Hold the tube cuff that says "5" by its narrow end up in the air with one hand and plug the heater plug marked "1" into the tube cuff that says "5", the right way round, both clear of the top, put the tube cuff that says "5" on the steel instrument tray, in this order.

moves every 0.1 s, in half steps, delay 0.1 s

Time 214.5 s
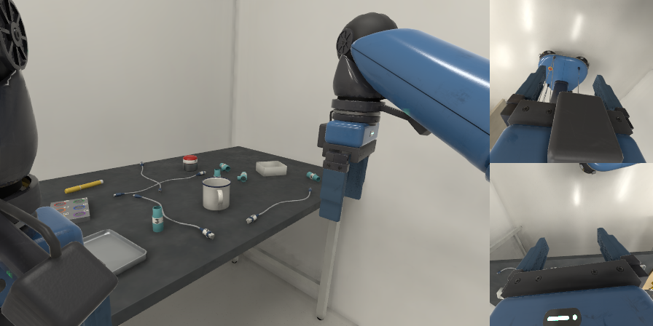C517 R540549342500600500440500420094e565516271 L466560275500600500560500580094e494511200

hold
B501499499
B503498498
B506495496
B510492493
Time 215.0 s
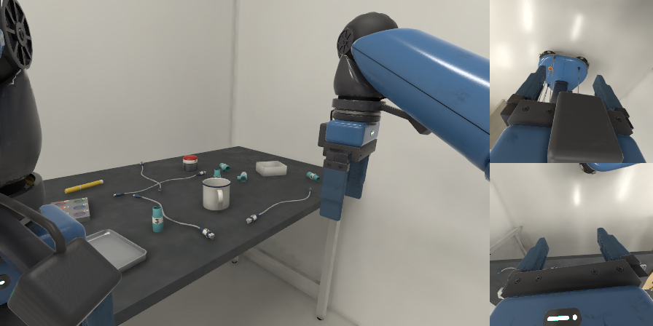C517 R541549343500600500439500421094e565516272 L466560276500600500561500580094e493511202

B513490491
B516488489
B519485487
B522483486
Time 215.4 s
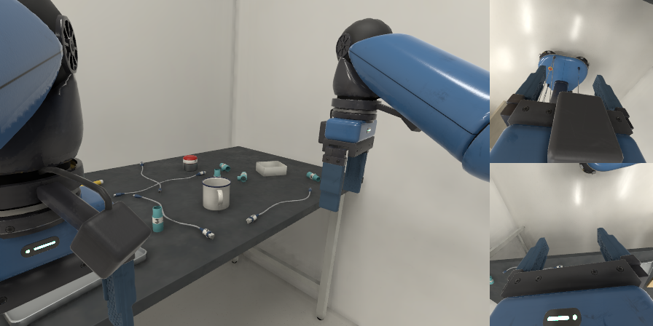C517 R543549353500600500437500423094e565516280 L466560288500600500563500577094e491511213

B524481484
B526479482
B528477480
B531475478
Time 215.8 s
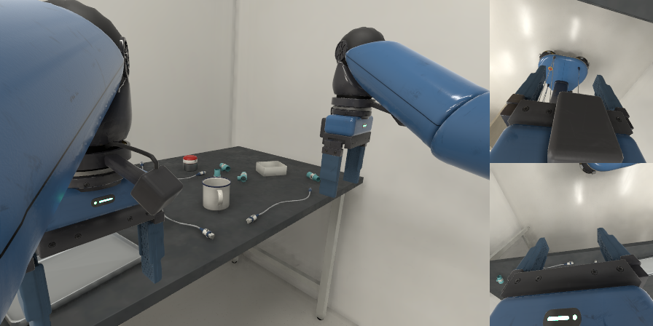C517 R548549367500600500433500426094e566516294 L468560307500600500567500574094e489511230

B533473477
B534472476
B535471476
B537471475
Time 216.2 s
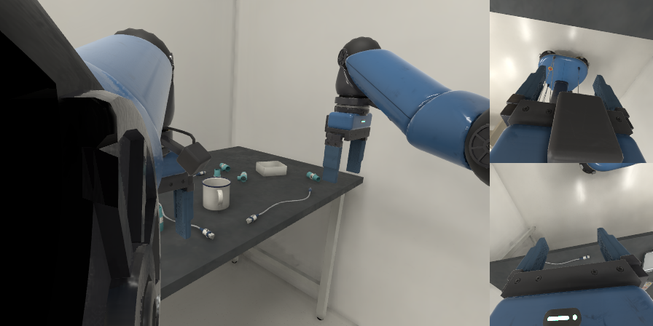C517 R556549386500600500427500431094e569516311 L471560332500600500573500569094e487511254

B538470474
B538469473
B538469473
B538469473
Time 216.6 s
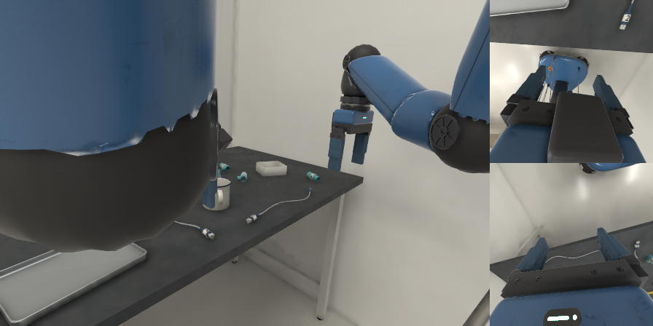C517 R566549406500600500422500438094e573516331 L477560359500600500578500563094e486511280

B538469474
B538469474
B537470474
B536471475
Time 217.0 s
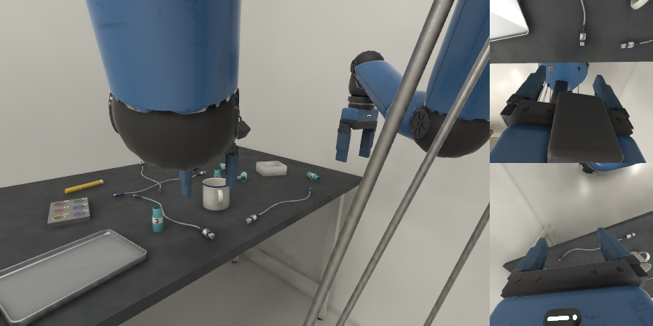C517 R578550426500600500417500444094e578516350 L486560386500600500583500556094e488511307

B535472476
B533473477
B532474478
B530476479
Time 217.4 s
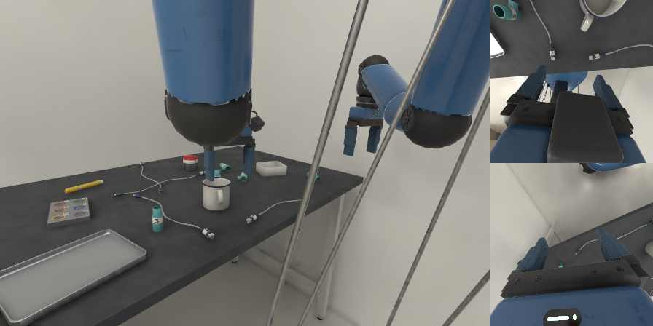C517 R589550442500600500413500450094e585516367 L495560409500600500587500550094e492511330

B528478480
B525480482
B523481484
B520484486
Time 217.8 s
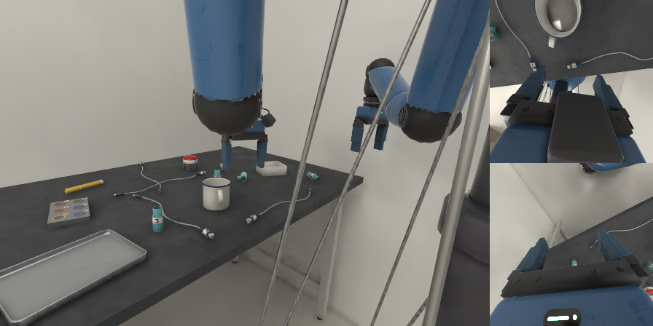C517 R600550454500600500411500455094e590516379 L503560427500600500589500545094e495511347

B517486488
B515489490
B512491492
B508494494
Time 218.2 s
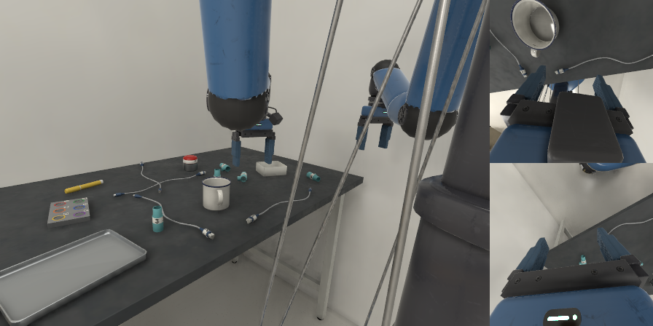C517 R606550461500600500409500458094e594516386 L508560436500600500591500542094e498511357

B505496497
hold
hold
hold
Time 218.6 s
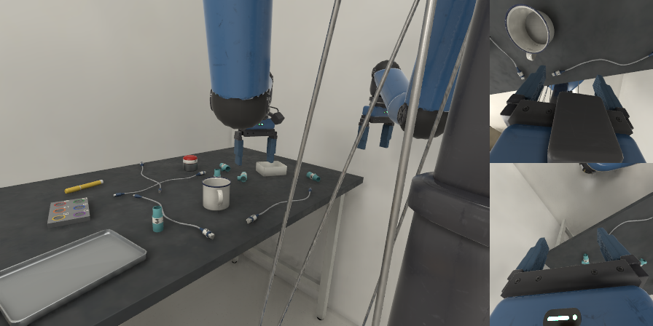C517 R607550462500600500409500458094e594516387 L509560438500600500591500542094e498511359

R500498498500546500460 L503506492496506502460
R500500500500592500460 L507512487491514505460
R500502502500606500460 L510516483491518505460
R500500502500606500500 L510516481489520505500
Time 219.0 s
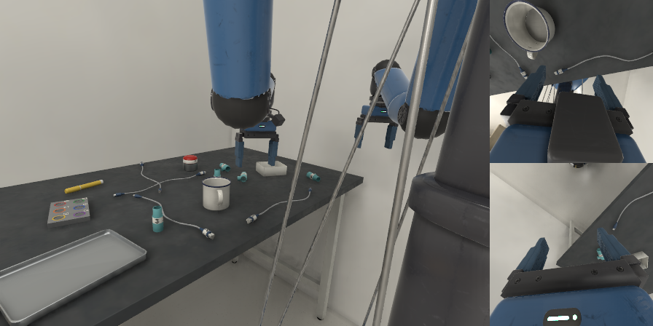C517 R606550462500600500401500512094e594516387 L510562435497600495594504534091e499511359

R500498500500606500500 L508518479489520507460
R500498498500608500466 L508516479489520507461
R500500498500608500500 L509518477487522507500
R500500500500606500500 L510518479487522505500
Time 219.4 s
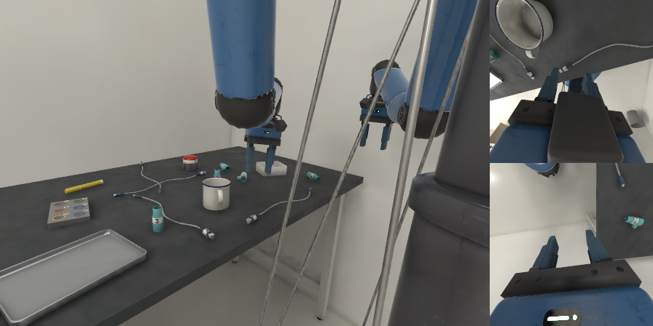C517 R606549462500600500441500581050e594516387 L512566431491599487598511517038e501511360

R500500500502606500500 L510518479489520505500
R500500500502608500500 L508516479489520507500
R500500500500608502500 L508516479489520507500
R498502504500602502500 L508516479489522505500
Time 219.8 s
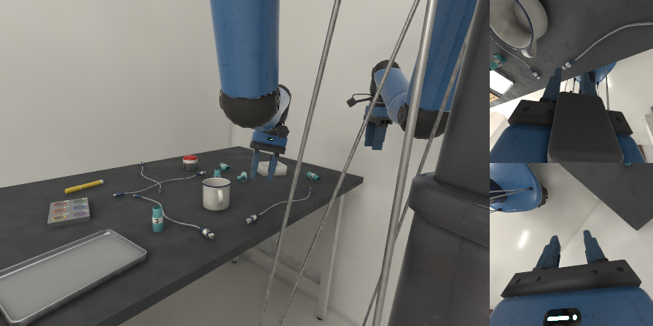C517 R606550462500600500518500598046e594516387 L514570426484597481599517501038e503511360

R486518523505572507500 L508516479487522505500
R471534543511540511500 L508518479487520507500
R462544556515528514500 L510516481489520507500
R457550562516526516500 L508516481489520505500
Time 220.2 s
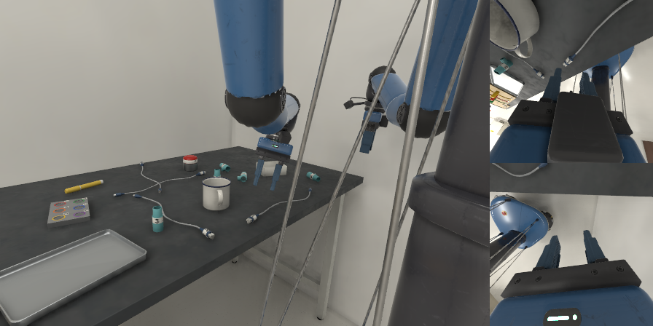C517 R601556470494600507556497583046e594516389 L516574421476594476596521483038e505510360

R455552564518526516500 L508516481489520505500
R457550564518528516500 L508516479489522507500
R457548564518528516500 L508516479489522507500
R457548564518528516500 L508516479487520507500
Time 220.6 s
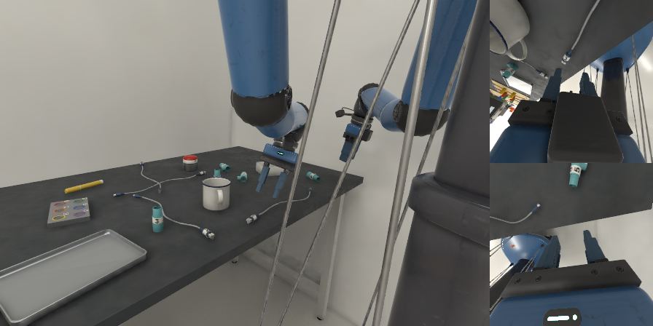C517 R592568484485596522573496568046e594515392 L518578417467590473591523466038e508510360

R457548564518528518500 L508516481487520505500
R459546562518528518500 L506516481489520505500
R462544558518526516500 L506514483491518505500
R464538552517524514500 L506512485491516505500
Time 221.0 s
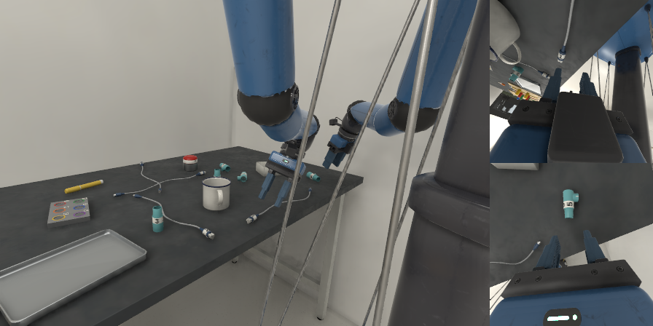C517 R583578498479590537586499551046e593514397 L520582413459586471584523451038e510509360

R474526537513518509500 L505510488494512503500
R484516522510510505500 L503508492496508502500
R493506511 L503504494
R498500504502502500500
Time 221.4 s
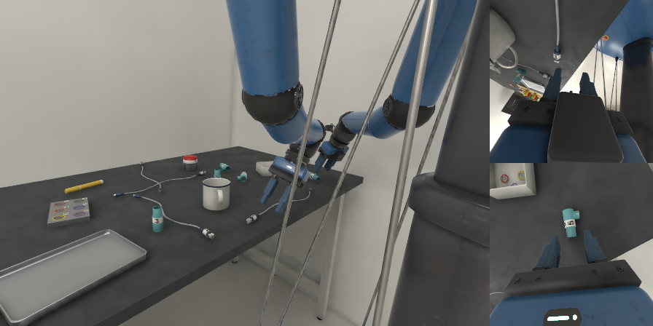C517 R579582504479587545590500543046e592513400 L520583411455585470580523444038e512509361

hold
hold
R498510498 L481508508493500491500
R498520496 L464516518488500483500
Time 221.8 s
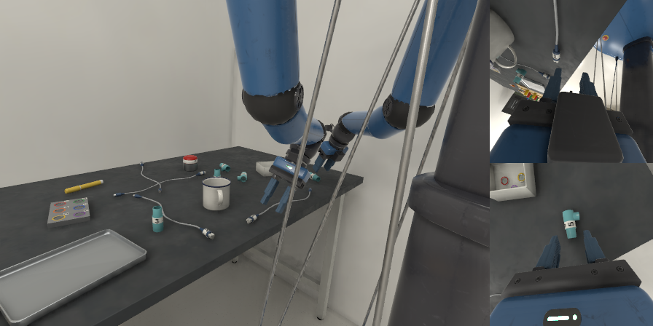C517 R579583504479587546591500542046e592513400 L519584411458585469580519444038e511509362

R496526498 L457522522486500478500
R496528500 L460524520486500480500
R496528504500502500500 L470524515490500485500
R495526508 L483526508495500491500
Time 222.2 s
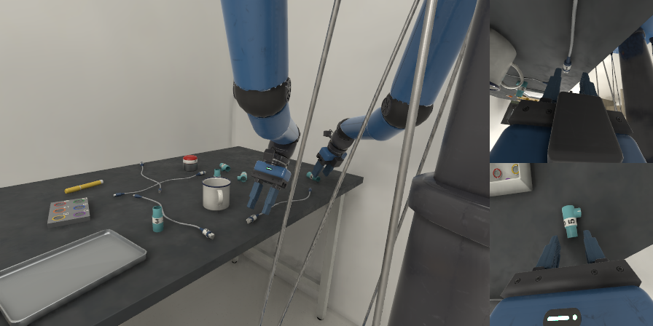C517 R578589504479587546591500542046e591512401 L511589416470587460582502443038e507506369

R495524512 L494526503
R495520510 L500520502
R497512506 L502512500
hold
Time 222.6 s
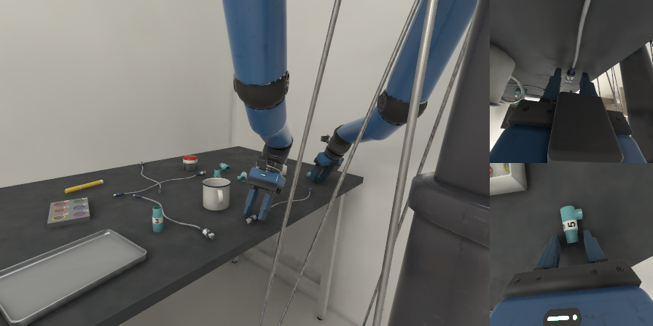C517 R577594506479587546591500541046e591511406 L510594416471587459582500443038e508503374

hold
R500498500500500500460 L498498498500500500462
R500498500500500500460
R500498500500500500460 L500500500
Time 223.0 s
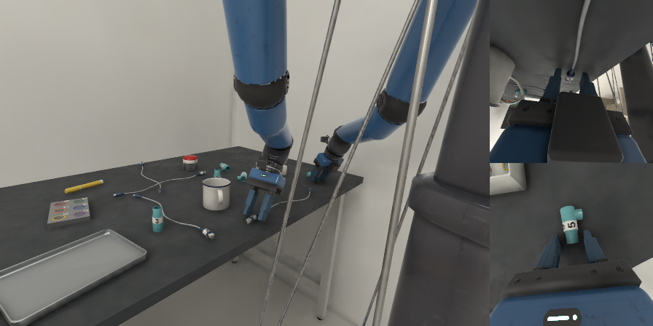C517 R577594506479587546591500541046e591511406 L510594416471587459582501443038e508503373

hold
R500500500500500500466
hold
hold
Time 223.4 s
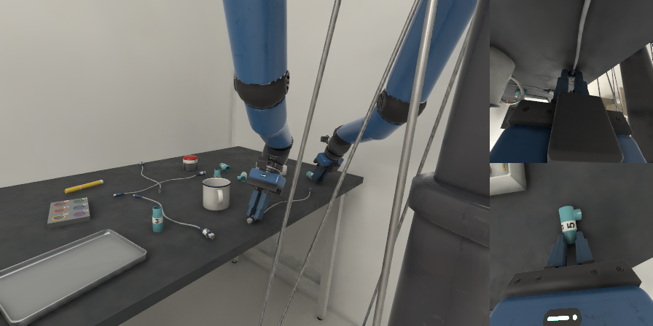C517 R577594506479587546591500541020e591511406 L510594416471587459582501443015e508503373

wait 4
R496478498502496502500 L500476504500498496500
R490458495504492504500 L501454510501496492500
R479452488507484509500 L502442520503492486500
R469452485511476513500 L501438532506486481500
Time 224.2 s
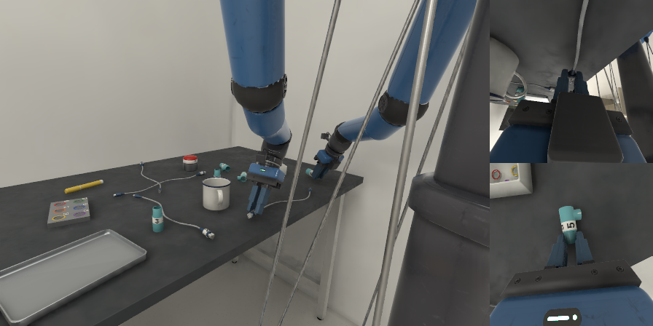C517 R575588505475585546589501545020e591512401 L510588418476588460583497445015e505506370

R464452482512472515500 L500438540507484477500
R460452484514470516500 L501440544507482475500
R460450482514470518500 L501440548507482475500
R460450480514468518500 L501440548507482473500
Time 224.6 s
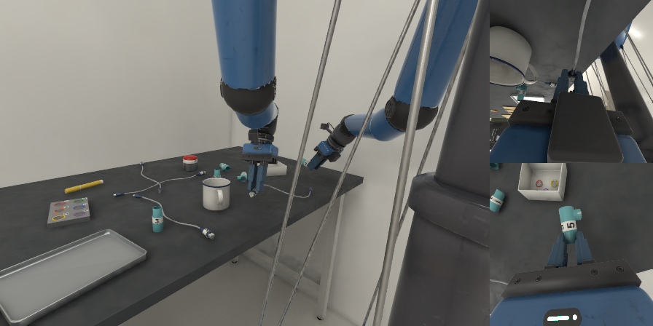C517 R567577501456577547577505564020e592514395 L510574427497593463588485455015e500505371

R460448480514468518500 L501440546509484473500
R462448478514470518500 L501442546509484475500
R462448476516470518500 L501442546509482475500
R462448476516468518500 L503440549509482473500
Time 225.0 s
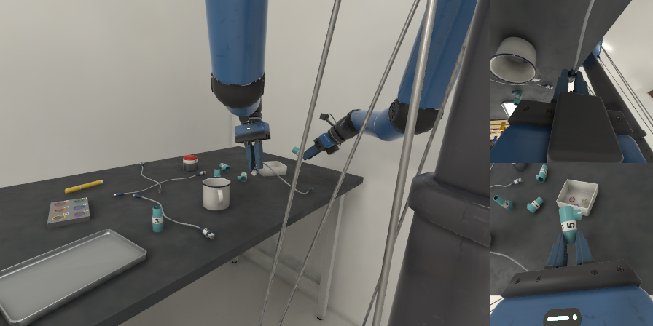C517 R559566497437565542559505580020e593515393 L511561438520593470589470465015e495503376

R464446476514468518500 L503440549507484475500
R465448474514470518500 L501438548507484475500
R465448474514470518500 L499438546507486475500
R465448474516470518500 L499438546505486476500
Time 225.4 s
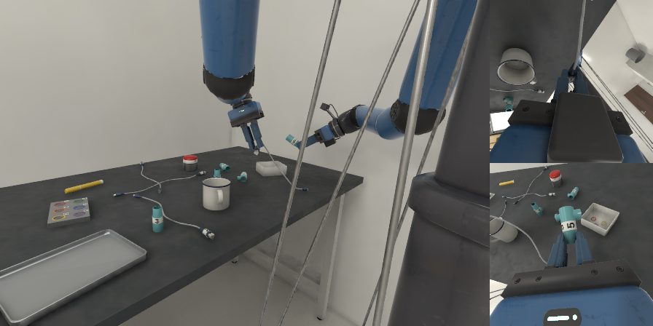C517 R550555491420551532539502592020e593515393 L511547448541589479585454474015e490499382

R467446472516470518500 L499438544503486476500
R467446470514468518500 L499438544503486476500
R467448472514468518500 L499436544503488476500
R467450472516470518500 L499436544502488478500
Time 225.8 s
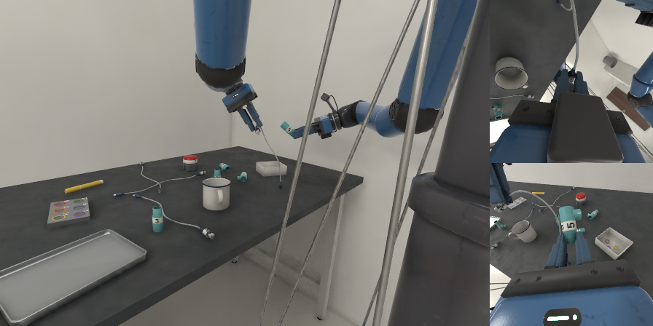C517 R543543485409537517516494598020e593514396 L511534458558580486578440481015e486493388

R469448471516470518500 L499436544500488478500
R469448471514470518500 L499436544501488476500
R469448471514470516500 L499436544503486476500
R469448471516468518500 L499438546502486478500
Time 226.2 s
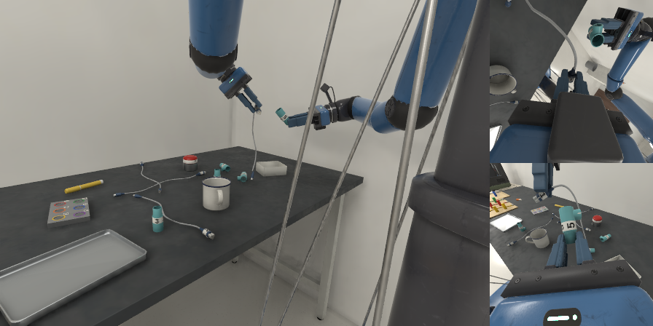C517 R536532479403523499495483598020e592513400 L511520468573568492567427487015e481485395

R469448471516468518500 L499438546502488478500
R469448473514470518500 L499438544502488478500
R469450473514472516500 L500440538502486478500
R470454477512474515500 L503446530502488480500
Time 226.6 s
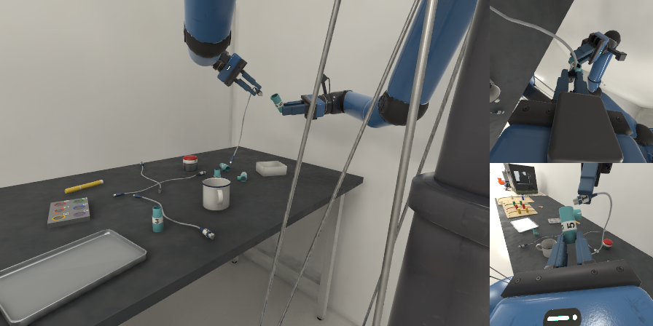C517 R529520473403512479476469592020e590511406 L511506478583555501555417492015e478478400

R478466482509482511500 L511466507501492486500
R487478489505490507500 L518486486501496492500
L516500478501498494500
L512502481
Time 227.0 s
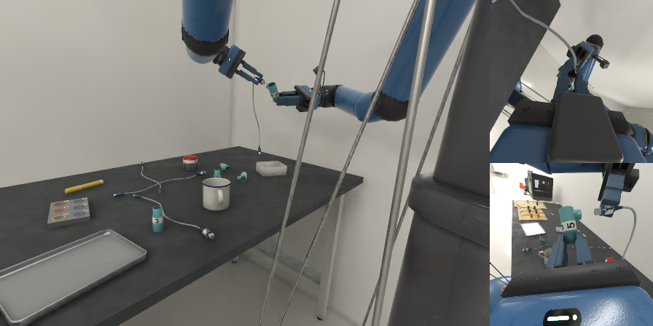C517 R524514469406507468468461586020e588510408 L513500479588548506548412494015e479482397

R502500500500500500500 L507502489500500500500
R500500500
hold
hold
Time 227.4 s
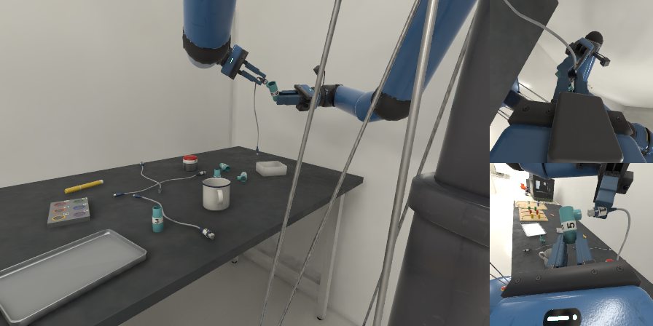C517 R525514469406507468468461586020e588509408 L514500477588547506547412494015e479483396

hold
hold
hold
hold
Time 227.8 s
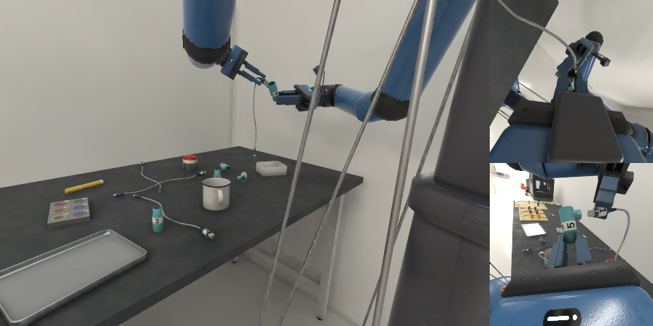C517 R525514469406507468468461586020e588509408 L514500477588547506547412494015e479483396

hold
hold
hold
hold
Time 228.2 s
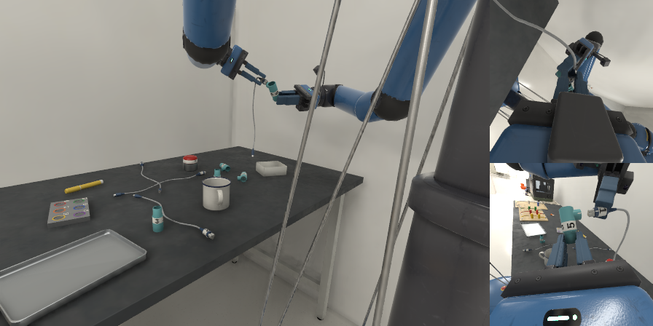C517 R525514469406507468468461586020e588510408 L514500477588547506547412494015e479483396

hold
hold
hold
hold
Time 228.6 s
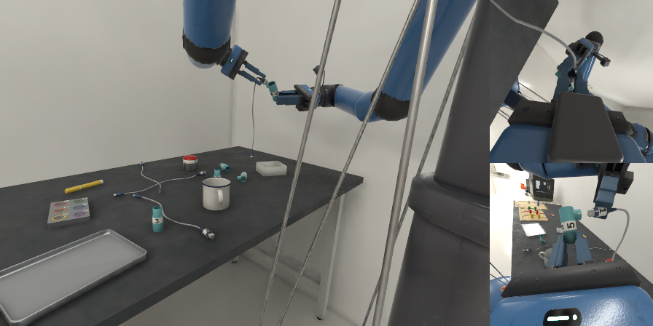C517 R525514469406507468468461586020e588510408 L514500477588547506547412494015e479483396

hold
hold
hold
hold
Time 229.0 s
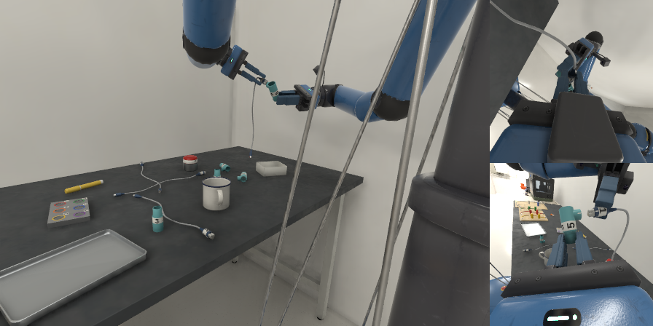C517 R525514469406507468468461586020e588510408 L514500477588547506547412494015e479483396

hold
hold
hold
hold
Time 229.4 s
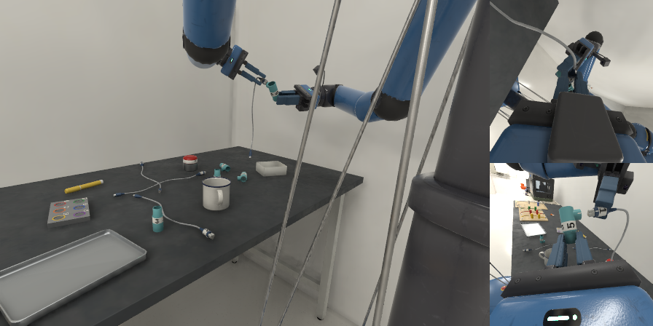C517 R525514469406507468468461586020e588510408 L514500477588547506547412494015e479483396

hold
hold
hold
hold
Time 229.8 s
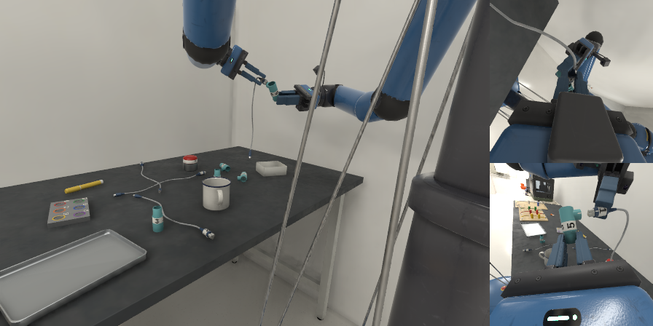C517 R525514469406507468468461586020e588510408 L514500477588547506547412494015e479483396

hold
hold
hold
hold
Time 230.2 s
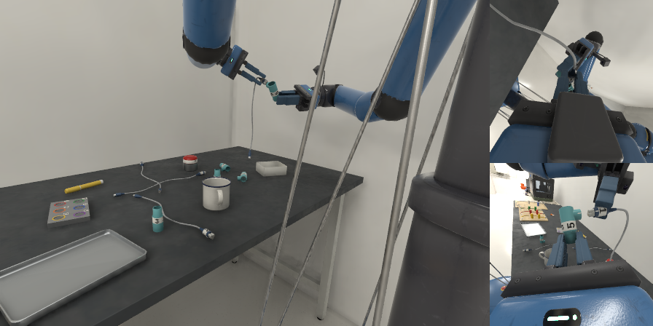C517 R525514469406507468468461586020e588510408 L514500477588547506547412494015e479483396

hold
hold
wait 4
L498500498500498500500
L497502494494492497500
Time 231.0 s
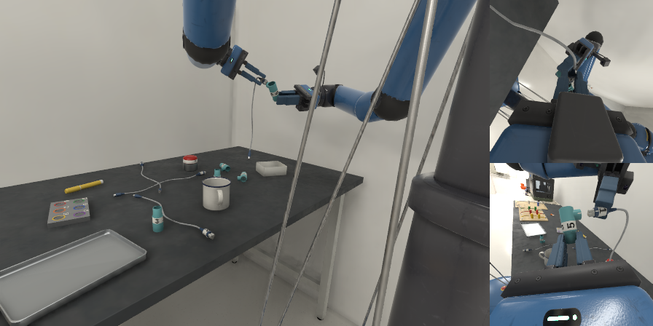C517 R525514469406507468468461586020e588509408 L514500477588547506547412494015e479484396

L495506489490484497500
L499504488
L503502488498496500500
L505502490
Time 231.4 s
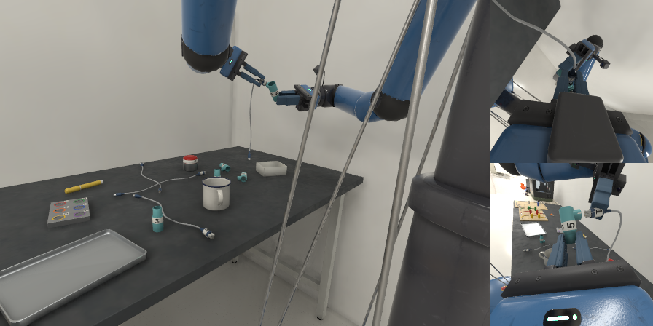C517 R525514469406507468468461586020e588509408 L514501475588546511547411502015e479488391

L507504493
R500498502 L507504493
R498498504498502500500 L507504491
R498496504498504500500 L507506487496498498500
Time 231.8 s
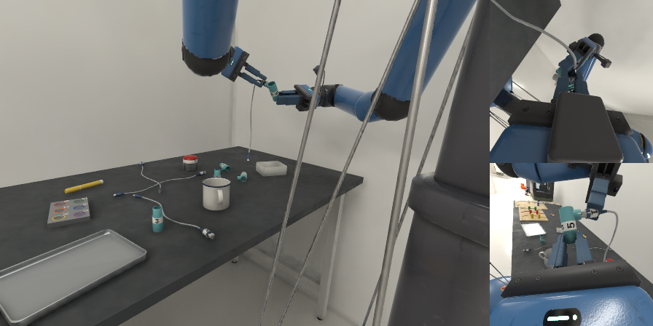C517 R525514469406507467467461586020e588509409 L515502474588547512547412502015e480490390

R495494508496506500500 L510508485494498495500
R493492509496508500500 L512508485500500500500
R493490511496510500500 L514510485504506504500
R495492512496510500500 L513510489501512506500
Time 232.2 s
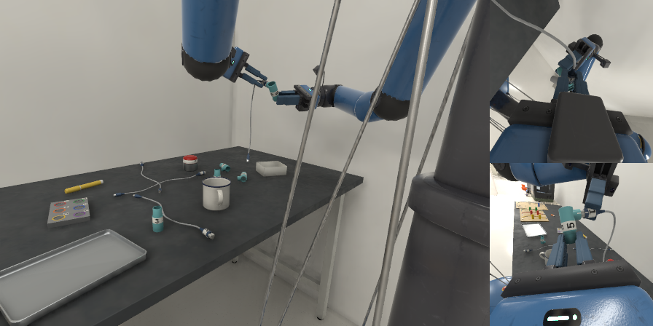C517 R524514469406507468468462587020e588510408 L515502473588546515546411503015e480493388

R495492512 L513512489496514504500
R495492510494508501500 L513512489492508501500
L509512491492502497500
R493492509 L509512489494498497500
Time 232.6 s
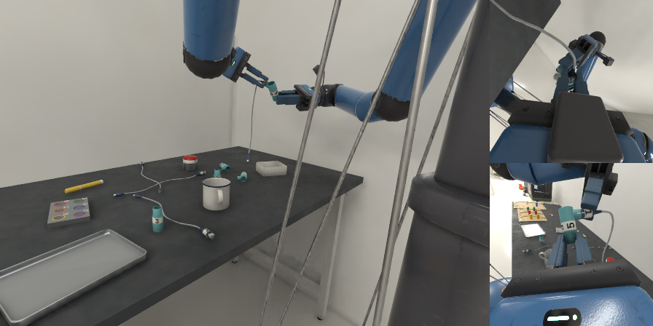C517 R524514470405507470469464588020e588510408 L516503472588547510547412502015e480491389

L507510487496496498500
R493490507 L509508487500500502500
L511508487502506504500
R497492508500506502500
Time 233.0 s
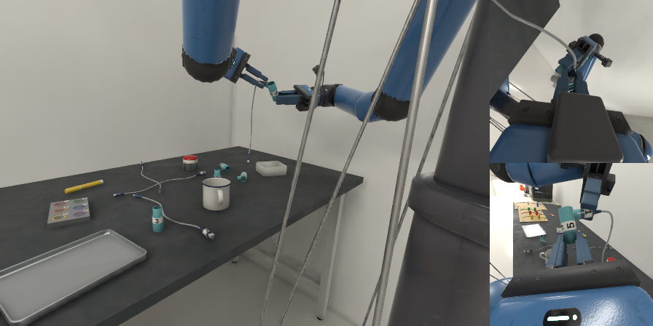C517 R524514469405507469469464588020e588510408 L516503472588546514546411503015e481493387

R497494508500504502500 L511508491496508502500
R497496506502500502500 L507506495
R498498502504498502500 L500502496498504500500
R500500498504498500500 L498500500
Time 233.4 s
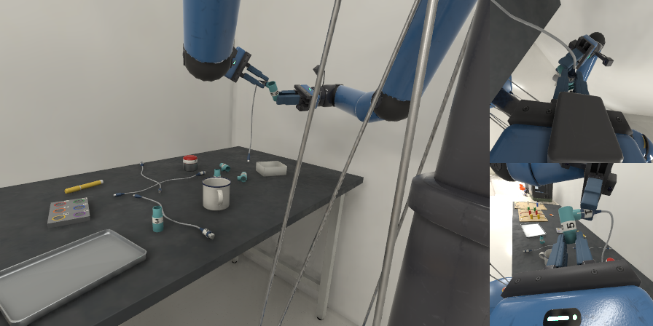C517 R525514470405507468468462587020e588509409 L516503472588547512547412502015e481492388

R503500494502496500500 L498496502500500500500
R503500494502496502500 L498496502
hold
hold
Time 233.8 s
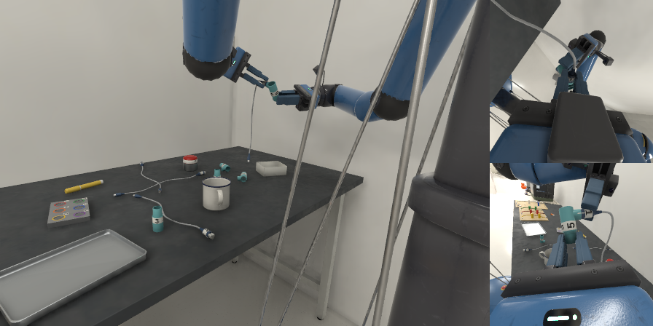C517 R525514469406507468468461586020e588509409 L516503472588547511547412502015e481492389

R500500498500498500500 L498498502500498500521
R500500498500500500500
L498498500
R500498498
